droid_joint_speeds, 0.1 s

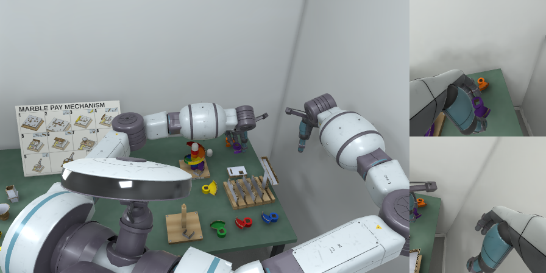R joints 151 51 -108 90 -98 63 -138, 889 -309 228, -1 0 -100, 100 0 -1, 73, tips 22 11 153, 34 105 154, 9 105 155. L joints 124 14 -86 74 54 -95 115, 932 -40 84, 10 -20 -97, -61 -79 10, 55, tips 21 -20 153, 34 -95 154, 9 -96 155. Torso joints 275. Base. Camera -194 -293 979, 75 28 -60, 38 -92 5

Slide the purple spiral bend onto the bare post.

[-0.02, 0.00, -0.01, -0.01, 0.00, -0.02, 0.00, 0.38, 0.000, 0.000, 0.000, 0.000, 0.000, 0.000, 0.000, 0.000, 0.000, 0.13, 0.45, 0.11, 0.60, 0.31, 0.53, -1.24, 0.66, 0.000, 0.000, 0.000, 0.000, 0.000, 0.000, 0.000, 0.000, 0.000, 0.010, 0.000, 0.000, 0.00]
